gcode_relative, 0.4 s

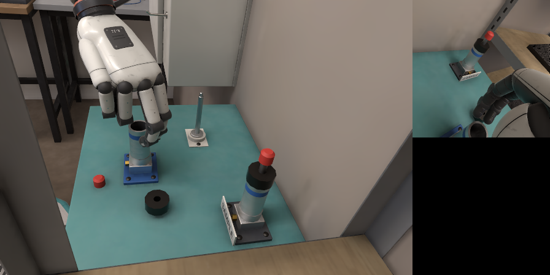R 578 -123 118, 1 0 -100, 65 -76 0, 58, tips 21 26 176, 34 105 178, 9 107 177, -14 59 87, -31 56 79. Camera 662 -579 450, 8 79 -61, 99 -2 11

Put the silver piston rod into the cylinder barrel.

G91 G1 X0.3 Y-0.4 Z19.3 A0.0 B0.0 C0.0 S56.8
M100 (index) -1.0 -0.1 0.0
M100 (ring) -0.1 0.5 3.7
M100 (little) -0.9 0.9 3.2
